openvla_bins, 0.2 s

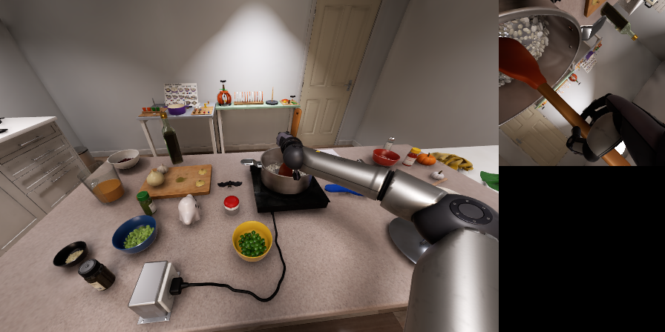R 165 -100 632, 65 -29 71, -75 -38 54, 7, tips 15 25 91, 15 52 91, 5 38 53, -8 37 47. Base. Head -6 35. Camera 1465, 0 -81 -58

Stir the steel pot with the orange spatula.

138 126 130 128 128 128 0 128 128 128 128 128 128 128 128 128 128 128 128 128 128 128 128 128
